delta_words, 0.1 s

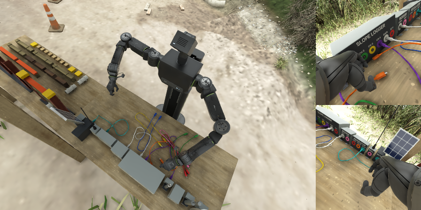R -252 1011 715, 23 97 -12, -48 1 -88, 15, tips 14 20 91, 14 59 92, 5 36 62, -8 34 55, -18 33 50. L 146 1128 211, -21 94 27, 80 0 60, 16, tips 14 -20 90, 14 -59 91, 5 -36 62, -9 -34 56, -18 -33 50. Base. Camera 1182, 8 85 52, 100 -9 0

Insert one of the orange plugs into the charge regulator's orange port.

R right 0 close 1t500500500i500500500m500500500r500500500l501500499 L left 10 down 29 away 15 cw 1 open 1t500500500i500500500m500500500r500500499l501500499 B500500500
